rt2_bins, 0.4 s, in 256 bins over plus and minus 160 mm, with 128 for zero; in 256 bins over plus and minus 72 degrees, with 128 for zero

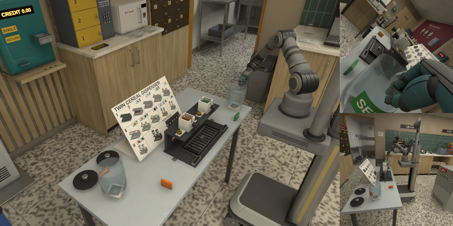R 401 -185 150, 9 33 -94, 23 91 34, 0, tips 13 33 104, 18 43 106, 3 46 105. Base. Camera -25 1184 887, 48 -66 -57, -81 -59 -1

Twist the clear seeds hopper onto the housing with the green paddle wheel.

0 129 128 144 128 128 128 254 130 140 119 127 119 122 128 122 125 128 128 128
